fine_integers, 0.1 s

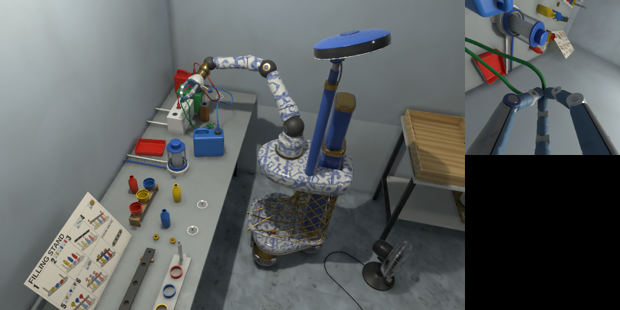R 654 -6 323, 34 85 -40, 20 35 92, 4, tips 0 -7 148, 8 6 146, -10 7 148. Base. Camera 108 1546 1415, 13 -72 -68, -98 -20 3
65358,-611,32292,5393,24271,16077,366,0,-729,14762,778,602,14643,-1038,672,14803,0,0,0

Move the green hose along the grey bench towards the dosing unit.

67509,3835,28802,4955,25237,15739,0,0,622,14036,-586,-303,13721,623,-396,13746,4,6,0
